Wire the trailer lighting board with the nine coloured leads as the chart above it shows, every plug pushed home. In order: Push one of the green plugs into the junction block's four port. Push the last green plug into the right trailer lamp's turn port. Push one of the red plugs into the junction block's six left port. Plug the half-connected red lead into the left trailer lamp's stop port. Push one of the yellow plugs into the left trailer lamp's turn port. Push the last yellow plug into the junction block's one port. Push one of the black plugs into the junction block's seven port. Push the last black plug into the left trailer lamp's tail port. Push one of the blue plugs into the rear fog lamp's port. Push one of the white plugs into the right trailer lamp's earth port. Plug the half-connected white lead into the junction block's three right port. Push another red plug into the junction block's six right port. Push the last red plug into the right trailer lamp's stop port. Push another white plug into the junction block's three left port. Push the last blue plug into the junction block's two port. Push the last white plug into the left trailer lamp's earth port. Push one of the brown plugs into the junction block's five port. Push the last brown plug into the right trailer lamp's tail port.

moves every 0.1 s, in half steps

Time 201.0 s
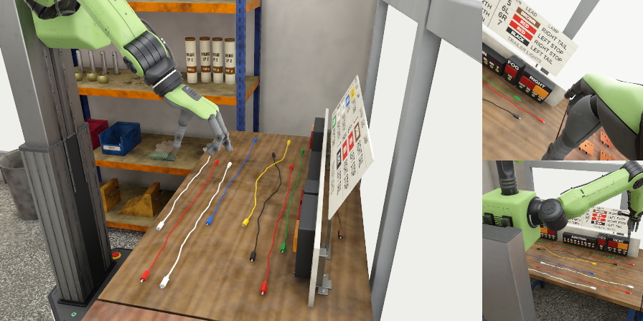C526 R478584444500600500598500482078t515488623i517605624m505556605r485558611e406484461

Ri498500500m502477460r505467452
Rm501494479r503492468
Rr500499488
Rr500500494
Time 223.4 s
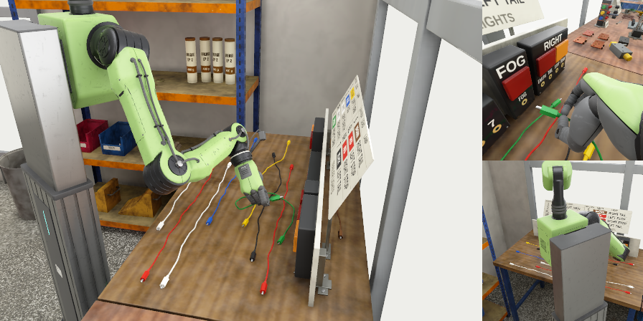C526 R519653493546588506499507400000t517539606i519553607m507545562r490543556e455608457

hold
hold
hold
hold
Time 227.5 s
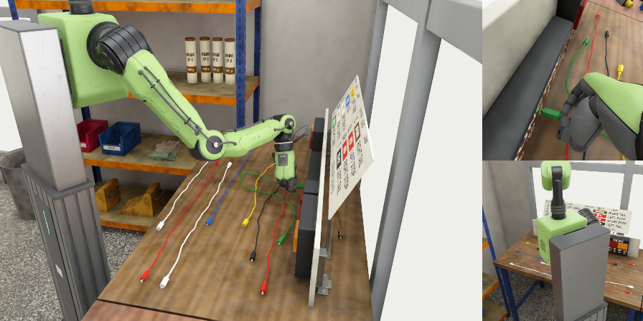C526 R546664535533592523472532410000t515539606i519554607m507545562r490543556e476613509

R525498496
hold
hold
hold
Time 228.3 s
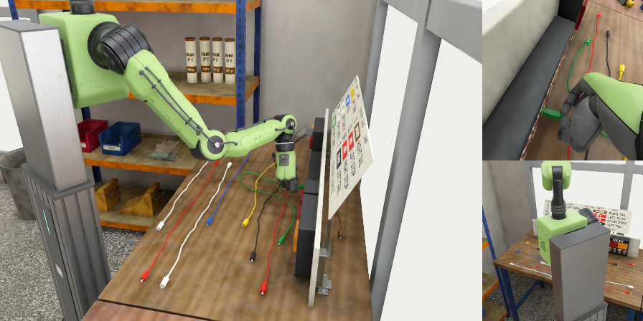C526 R546665535533592523472533410000t515539606i520554608m507545564r490543557e476613509

R499502502500500500500t504495500i499506500m500498509r500496507
Rt503495500i498506500m500499509r500498507
Rt502495501i499506501m500500503r500500505
R499500502t500497501i499502501m500500502
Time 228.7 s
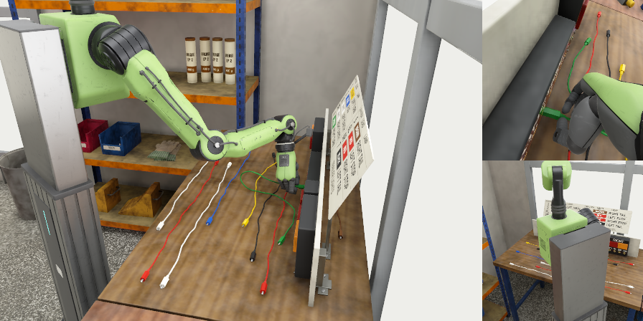C526 R547665535533592523472533410003t518534606i518561608m507543572r490540565e476613509

Rt500499500m500500502
hold
Rt500501500
R497498501
hold
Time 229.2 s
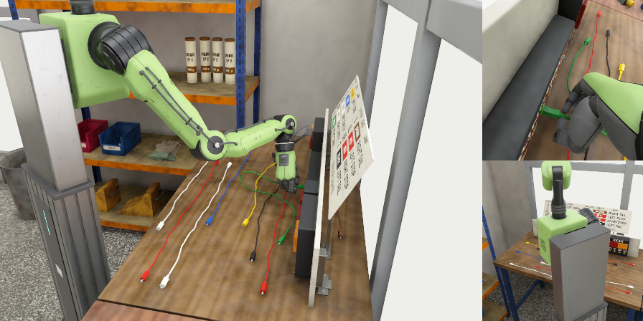C526 R546665536533592523472533410003t518534606i518561608m507543574r490540566e476613509

R498500499
hold
hold
R492486497499500496500t500504500i501494499
R484472492501498492500
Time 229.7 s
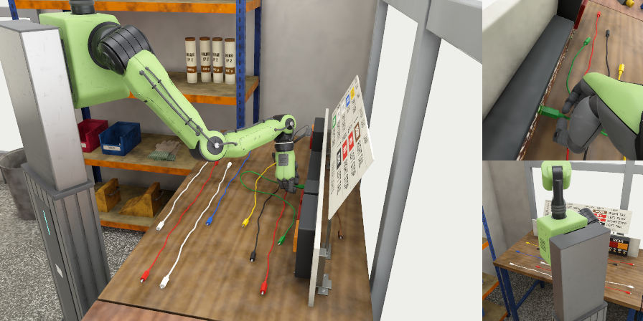C526 R546664536534591523472533410002t518535606i518559608m507543575r490540566e475614508

R471464469496498486500i501495500
R460462444493498485500i500495500
R455470421486498485500t499501500i500496500
R456484408482498490500t499502500
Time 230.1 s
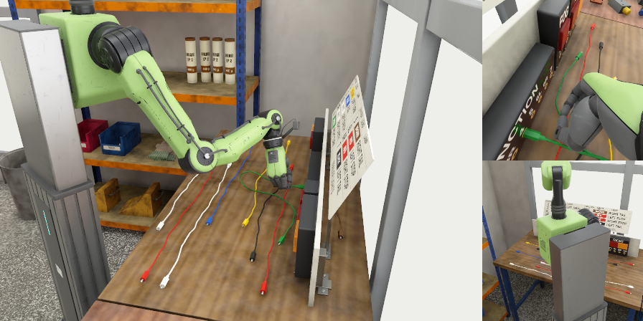C526 R538656525543588519477531408000t518538606i519553608m507543575r490540566e468617494

R458496401479498493500t499503500
R461502400477498494500t500504500
R463508400475496498500t500501499i500498499
R465512401475494500500t501502498i501496498m500500498r500500499
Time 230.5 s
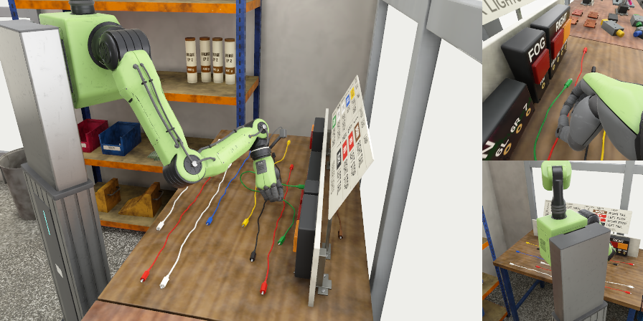C526 R530656503546588506480516403000t517540607i519552608m507543575r490540566e462615474

R465516401476492502500m500500497r500500497
R466518402476490502500m500500497
R467524406478486503500t500502499m500500497r500500497
R470530416483482505500m500500497r500501498
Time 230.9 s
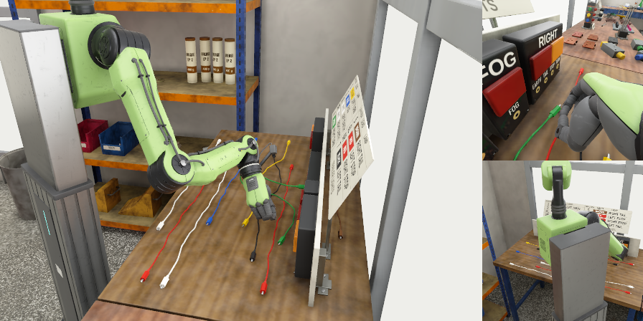C526 R523661482545589494488499401000t518540606i520551608m507543571r490540563e456607457

R479532440490482505500r500501498
R489528464497484503500m500501498
R495516483500490500500
Ri500498499
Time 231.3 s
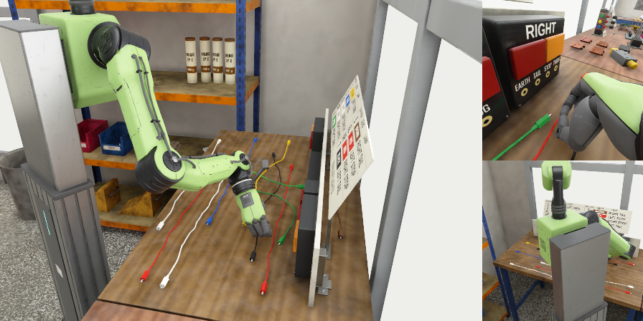C526 R520666473544590496499495400000t517540606i520551608m507544568r490541561e453602449

R499500502
Rt500501499
R503500503
R521504507499502502500
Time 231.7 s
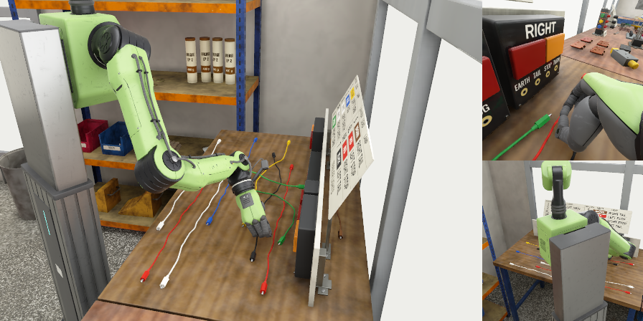C526 R520666473544590496499496400000t517539606i519551608m507544568r490541561e453602449

R540508514499504504500
R558510522500504506500
R567510527502504507500
R556516528504504508500
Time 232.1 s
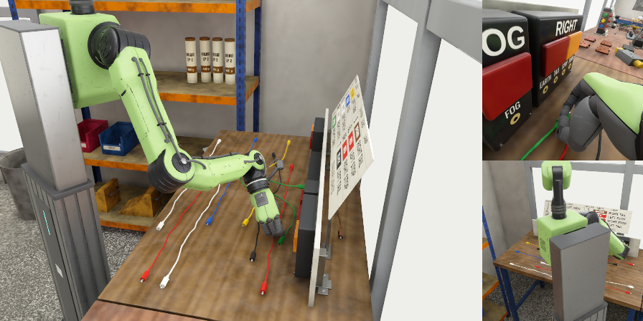C526 R531668477540591495497496400000t517539606i519551608m507544568r490541561e458607459

R539522522506504508500
R519528511504502506500
R505526504504500501500
R487516502504500501500
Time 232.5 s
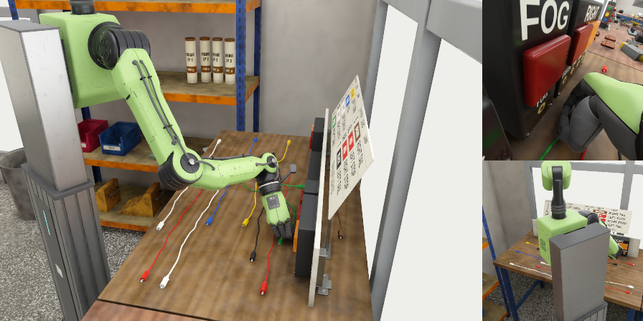C526 R536674480536593498495499400000t517539606i519551608m507544568r490541561e461611466

R475506506t501504498i501497498
R468504508t502509496i502493495
R466504507t502513493i502489492m500500498r500501498
R465504505m500500497r500500497
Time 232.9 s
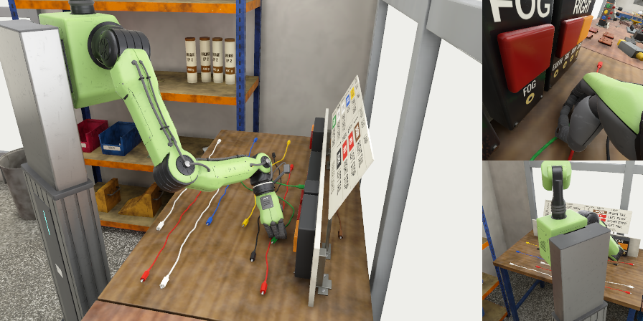C526 R531674482535594498495500400000t518540606i519550607m507544568r490542560e458611465

R467502503502500501500i502489493r500501497
R478502503i502489493m500500497r500501497
Rm500501498
R498502499500502500500m500501498
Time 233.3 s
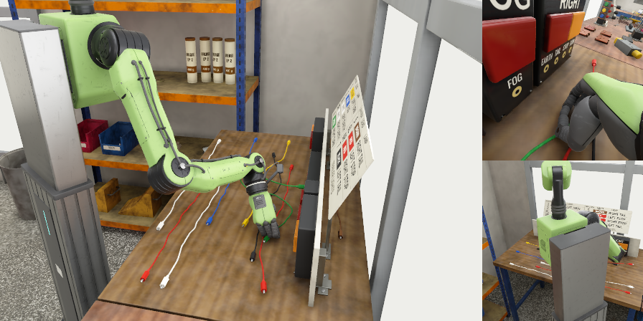C526 R526674482535594499495501400000t518540606i520550607m506545564r490543556e456611463

hold
hold
R498500499500500500500
R498498499
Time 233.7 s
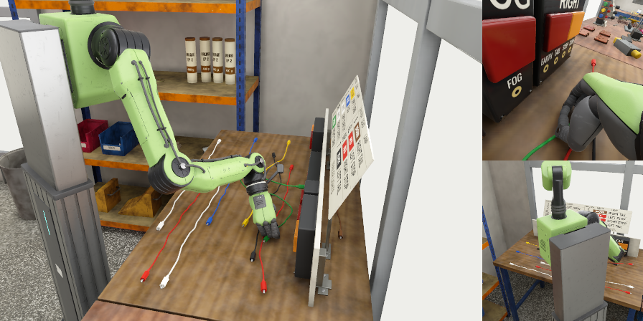C526 R526674482535594499495500400000t518540606i520550607m506545563r490543556e456612463

R497486501498498499500t501505498i501497497m500499502r500499502
R495470502496498499500t499491500i498512500m500499504r500499504
R482454511496498499500t499482501i497522501m500500508r500498508
R467450520497496501500t499482502i498521501m500500506r500498508
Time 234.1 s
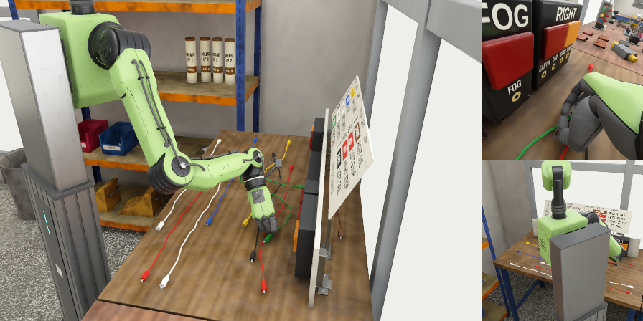C526 R524669483535594497496498400004t517533606i518561607m506544567r490541560e456610461

R453462530501496503500t499487502i498512501m500500506r500499505
R448480535505498504500t500495500i499504500m500499504r500500503
R454492529508500503500t500498499r500500501
R467496520506500500500
